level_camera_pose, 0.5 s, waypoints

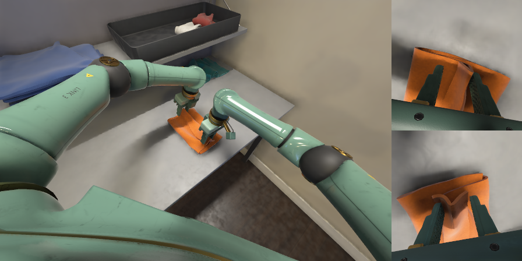R 50 513 326, -22 97 -4, -74 -20 -64, 39. L -65 516 488, -29 95 6, 74 18 65, 40. Base. Head 17 54. Camera 565, 0 81 58, 100 0 0
R512628332478597496426480436039 L484629372471595506574518565040 B500500500 E500500

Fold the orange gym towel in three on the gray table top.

R511628331490599505424496435050 L482629371484598514576503565050
